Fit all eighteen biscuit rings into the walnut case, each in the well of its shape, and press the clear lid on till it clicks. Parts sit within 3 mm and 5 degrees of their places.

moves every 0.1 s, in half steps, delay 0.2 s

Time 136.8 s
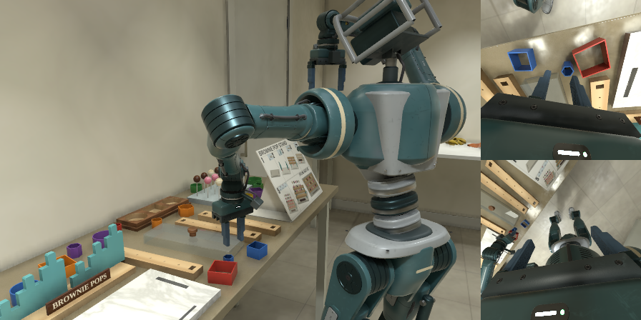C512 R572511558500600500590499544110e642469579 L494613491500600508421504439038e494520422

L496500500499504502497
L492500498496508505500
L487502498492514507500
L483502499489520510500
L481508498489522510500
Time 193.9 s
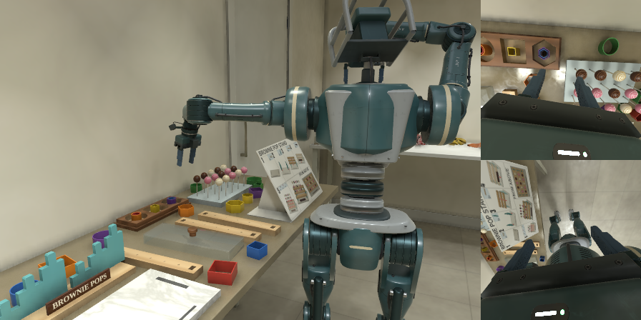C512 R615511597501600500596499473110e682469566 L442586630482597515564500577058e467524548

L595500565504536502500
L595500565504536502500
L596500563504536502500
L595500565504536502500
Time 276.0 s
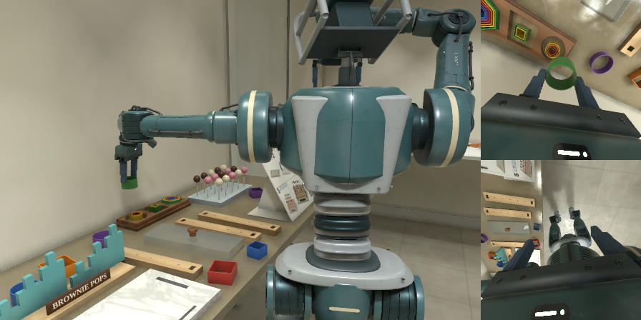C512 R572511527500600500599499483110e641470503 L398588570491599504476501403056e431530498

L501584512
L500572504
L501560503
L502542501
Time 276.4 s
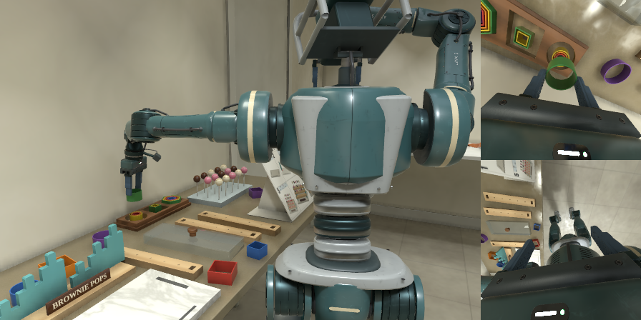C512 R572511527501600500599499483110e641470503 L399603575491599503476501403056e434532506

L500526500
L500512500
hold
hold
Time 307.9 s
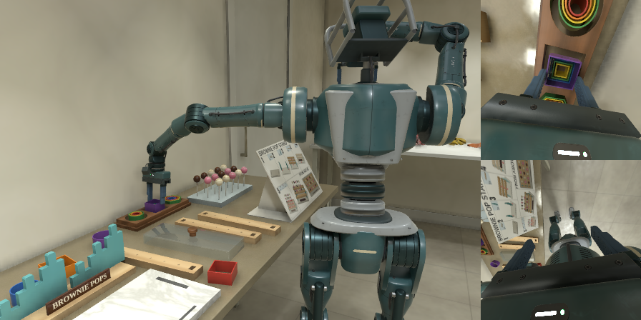C512 R608511593501600500598499481110e677469567 L413621601495600492412500548055e464532559

L499510502
L500512500
L500510500
L500508500
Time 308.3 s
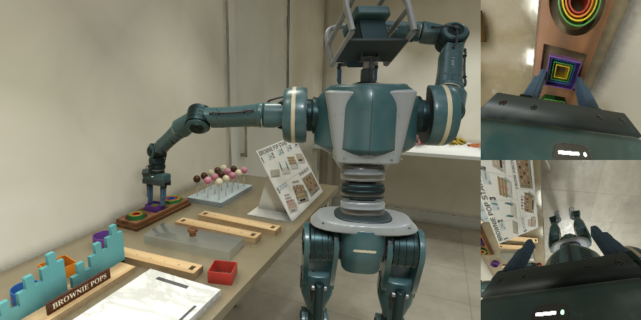C512 R608511593501600500598499481110e677469567 L413623601495600492412500548055e464532561

hold
hold
hold
hold
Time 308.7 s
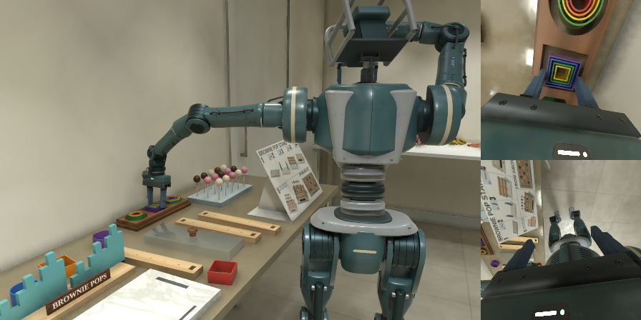C512 R608511593500600500598499481110e677469567 L413624601495600492412500548055e465532562

hold
hold
hold
L501502498
hold
hold
L500500500
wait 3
L500500500500500500510
L500500500500500500508
hold
hold
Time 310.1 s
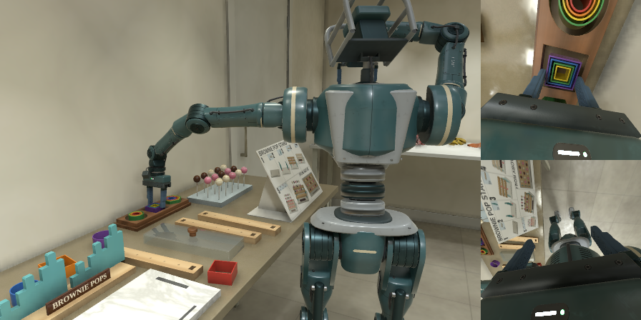C512 R608511593501600500598499481110e677469567 L413624601495600492412500548061e465532562

L500496500
L499482497
L504464495497502501500
L516442490495506502500
L529432481490510506514
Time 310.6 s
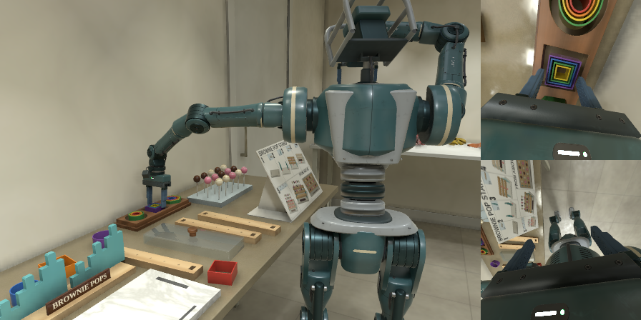C512 R608511593501600500598499481110e677469567 L413623600495600492412500548063e464532561

L546440469483516512500
L558458461477522516500
L564478457476524518500
L565492456475524519500
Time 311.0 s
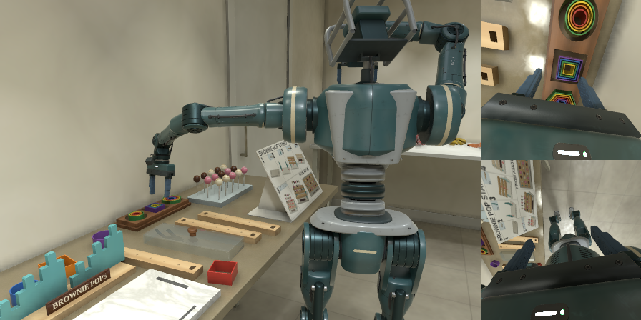C512 R608511593501600500598499481110e677469567 L419611597490598486416499554074e463530546

L565500456476522518500
L561502460479522517500
L554502466483518516500
L541500473487514514500
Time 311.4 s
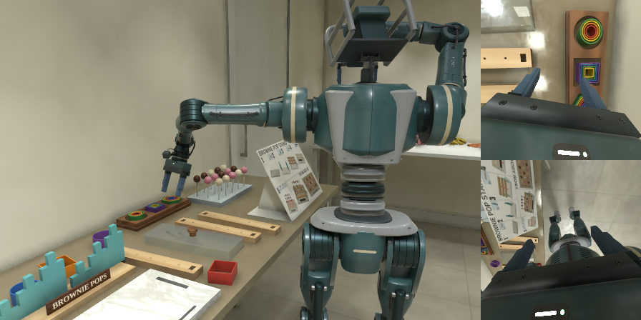C512 R608511593501600500598499481110e677469567 L432607588473592472427499568077e463526537

L528500482489510508500
L517500488494506504500
hold
hold
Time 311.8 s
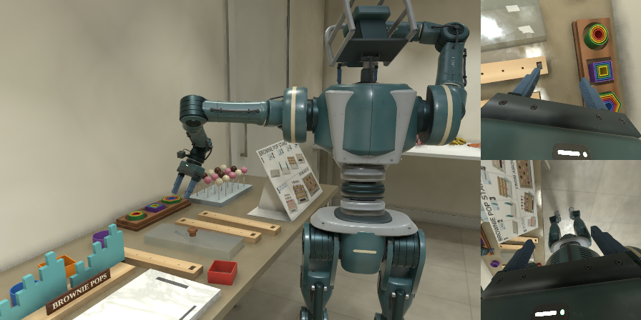C512 R608511593501600500598499481110e677469567 L441607582461586467435499576077e463523535

hold
B500500502
B498498510
B495495522
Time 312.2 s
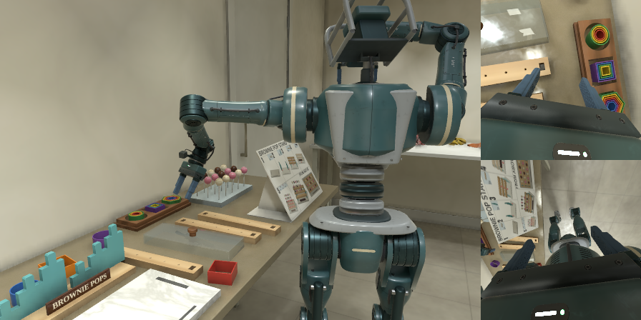C512 R608511593501600500598499481110e677469567 L442608581460585466435500576077e463523535

B492492536
B490489548
B488486559
B486484568
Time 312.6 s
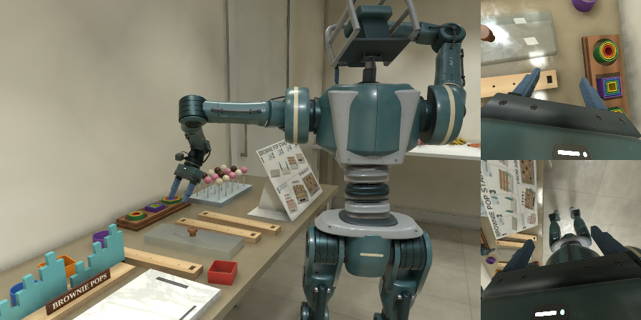C512 R604511591501600500599499488110e675469569 L440608567462585463430500571077e464523526

B485483574
B485483578
B485482579
B484482578
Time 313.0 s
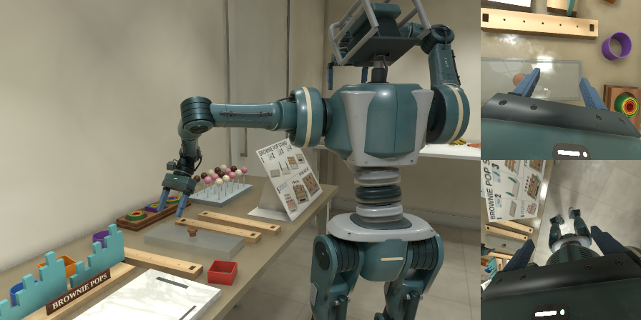C512 R596511585501600500600499508110e670469577 L439608529470585457417500556077e471523495

B485483575
B486484569
B488486561
B490489550
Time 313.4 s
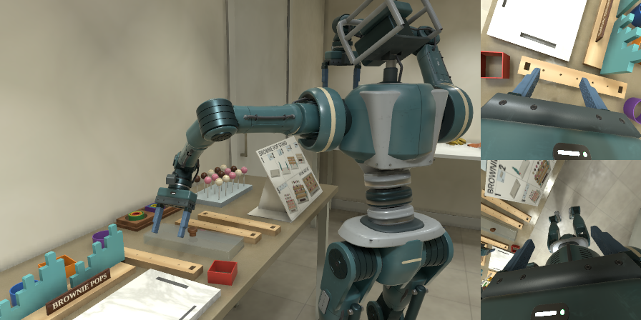C512 R588511576501600500595499530110e662469585 L448607487481585452407500536077e486523461

B492492539
B495494526
B497497513
hold
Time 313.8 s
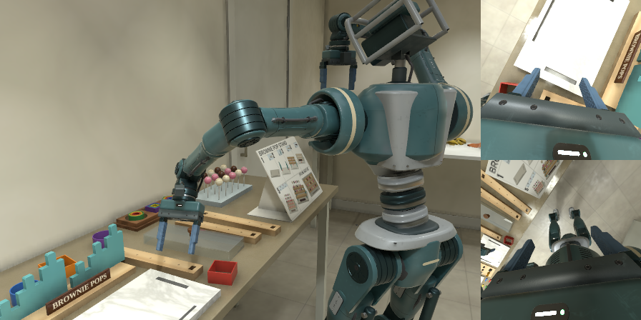C512 R584511570501600500590499543110e656469590 L457608463487585449403500523077e501523440

hold
hold
hold
hold
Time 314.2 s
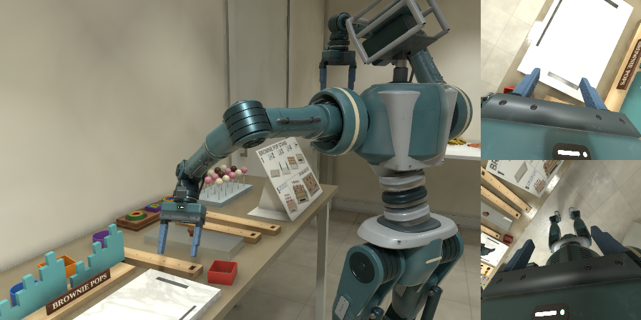C512 R584511570501600500590499544110e655469590 L458608461488585449402500522077e504523437

L514500507
L531500515
L556500526
L577500534
L591506541
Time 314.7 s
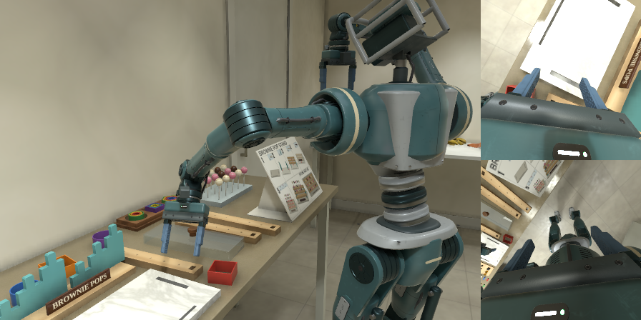C512 R584511570501600500590499544110e655469590 L461608462488585449402500522077e504523437

L593514542500498500500e489506510
L574532535e480512519
L551544524e475514526
L526544510
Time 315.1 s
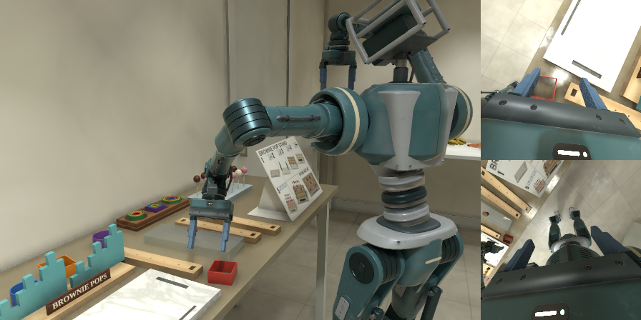C512 R584511570501600500590499544110e655469591 L479609470488585449402499522077e503522437

L510530507
L502516501
L500506500
hold
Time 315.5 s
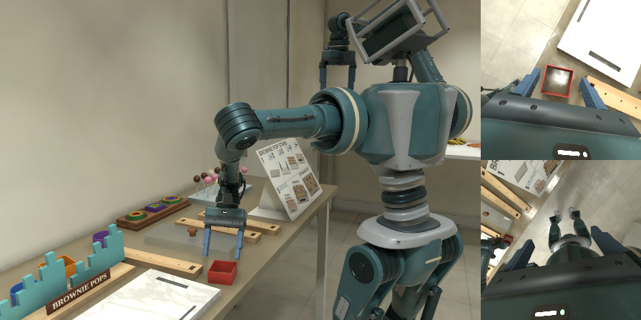C512 R584511570500600500590499544110e655469591 L486617473488585449402499521077e499525442

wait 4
L499500502
hold
hold
hold
L501506503
L501512503500502500500
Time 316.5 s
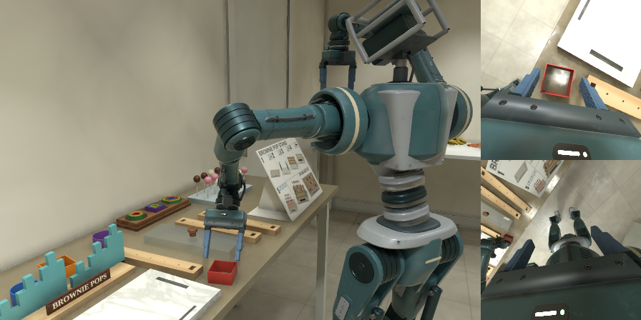C512 R584511570501600500590499544110e655469591 L486618474489585449402500521077e498525443

L501520503
L502524501
L502524501
L500520500
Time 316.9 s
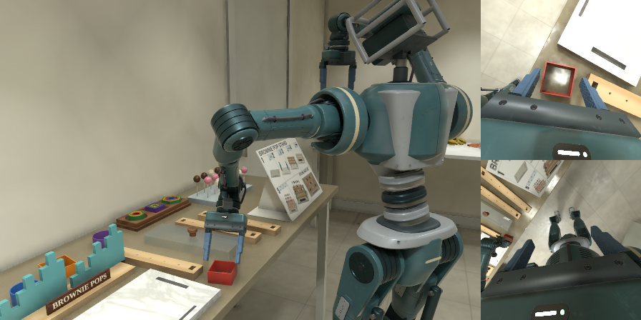C512 R584511570500600500590499544110e655469591 L486621474488585449402500522077e497526444

L500514500
L500508500
L500504500
hold
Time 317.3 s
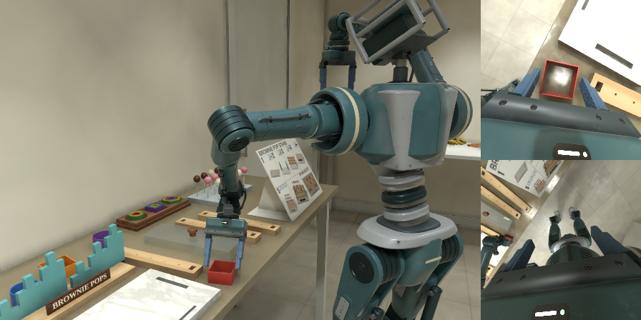C512 R584511570500600500590499544110e655469591 L486624474488585449402500522077e495527447

hold
L500500500499500502485
hold
hold
hold
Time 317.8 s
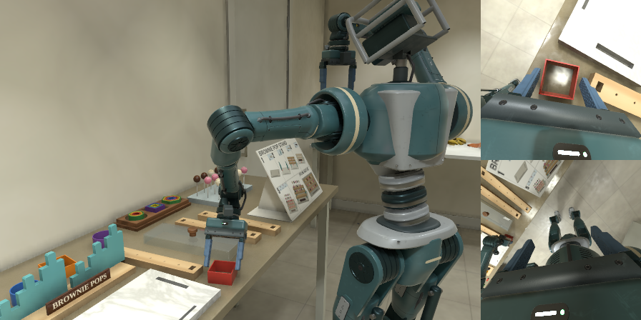C512 R584511570500600500590499544110e655469591 L486625474488585449402499522073e495527448

hold
L500500500500500500496
L500498500
L500486500
L499468502
L492444507500504500500
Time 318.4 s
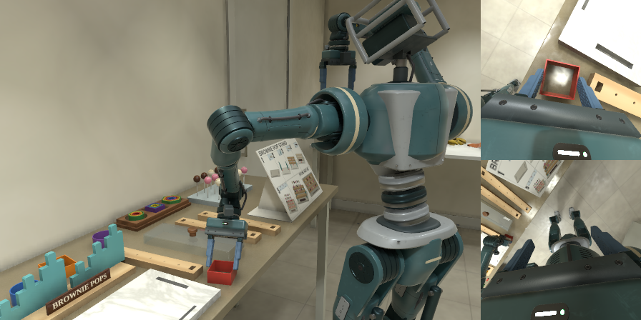C512 R584511570501600500590499544110e655469591 L486624474488585449402499522065e495527448

L482426516500508500500
L460428532500518500500
L439442549498528499500e496510503
L424466562498534499500
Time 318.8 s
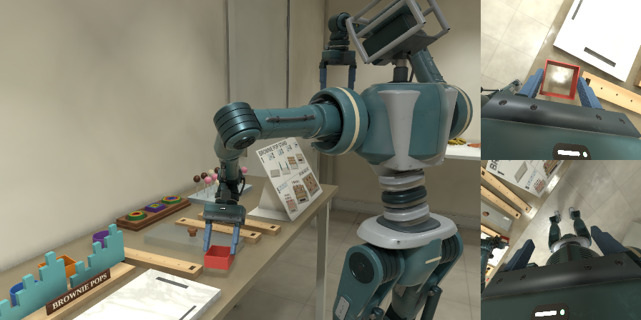C512 R584511570501600500590499544110e655469591 L483612476485585450403499526065e498524443

L420486566500538500500
L420498566500538500500
L420500566500538500500
L420500566499538502500
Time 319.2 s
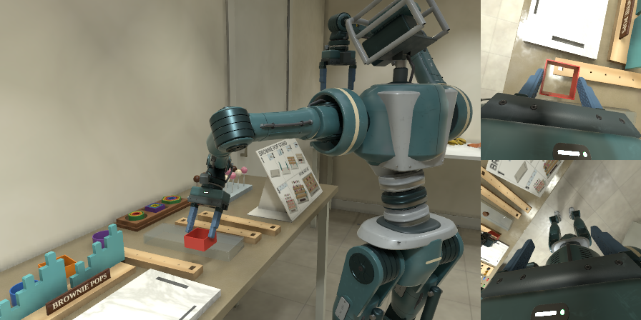C512 R584511570500600500590499544110e655470590 L468606489474585454413500549065e495527446

L420500566501540503500
L420500566502540501500
L420500566500538500500
L420500566500538500500
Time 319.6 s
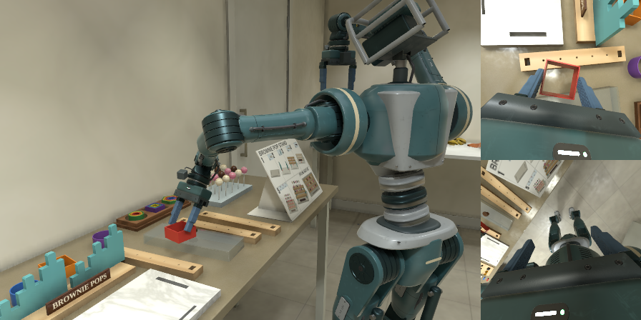C512 R584511570500600500590499544110e655469590 L453606501464585462427500568065e490529455

L420500566500538500500
L420500566502540501500
L420500566502540501500
L421500564501538503500e484502548
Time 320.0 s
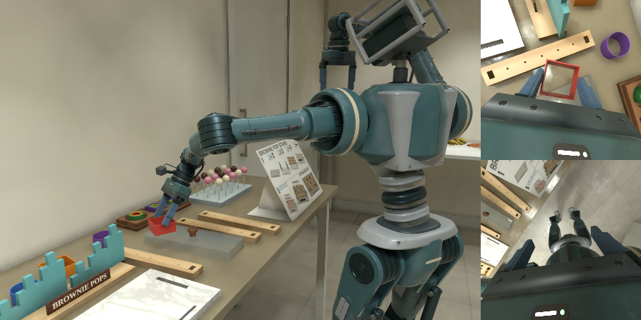C512 R584511570500600500590499544110e655469590 L435606516454585474451500587065e486532464

L424498563499536502500e488504554
L431496556500532500500
L446502543500526500500
L461500530502518501500
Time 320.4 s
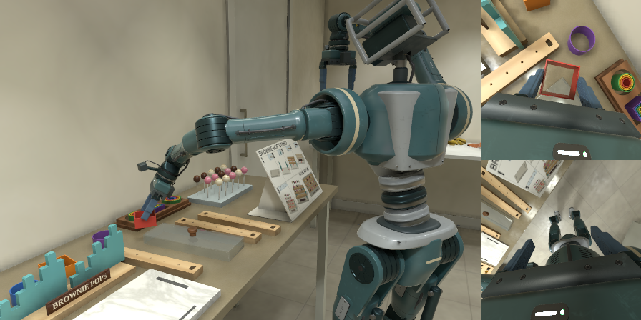C512 R584511570500600500590499544110e655469590 L418606529449585487476500597065e483533475

L477500520502512501500
L489500510
hold
L500500500500500500500
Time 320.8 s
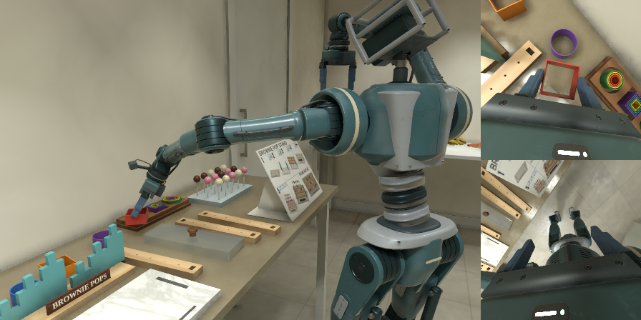C512 R584511570500600500590499544110e655469590 L411606535448585494488499599065e482535481

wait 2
B499503496
B496507490
B492512482
B488517476
